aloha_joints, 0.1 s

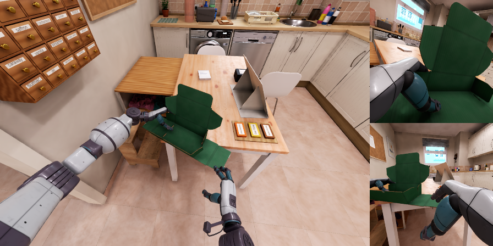R joints -14 14 -17 133 -44 -29 84, 434 -103 771, 60 39 -70, 78 -47 41, 101, tips 22 -1 154, 29 120 156, 6 120 155. L joints 60 34 -43 67 120 -48 -31, 789 116 772, -20 -78 -60, -87 42 -25, 67, tips 23 -12 154, 30 -94 155, 5 -105 154. Torso joints 467. Base. Head 4 48. Camera 199 5 1425, 67 5 -74, 7 -100 0
[1.046, 0.592, -0.755, 1.177, 2.094, -0.842, -0.546, 0.57, 0.023, -0.012, 0.154, 0.030, -0.094, 0.155, 0.005, -0.105, 0.154, -0.247, 0.252, -0.304, 2.324, -0.764, -0.510, 1.474, 0.85, 0.022, -0.001, 0.154, 0.029, 0.120, 0.156, 0.006, 0.120, 0.155, 0.467, 0.000, 0.000, 0.000, 0.071, 0.837]

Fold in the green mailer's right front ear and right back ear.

[1.035, 0.578, -0.740, 1.160, 2.102, -0.842, -0.594, 0.55, 0.006, -0.013, 0.151, 0.029, -0.093, 0.155, 0.005, -0.104, 0.154, -0.249, 0.245, -0.277, 2.337, -0.669, -0.563, 1.517, 0.85, 0.022, -0.003, 0.154, 0.029, 0.123, 0.154, 0.006, 0.119, 0.155, 0.465, 0.000, 0.000, 0.000, 0.073, 0.836]
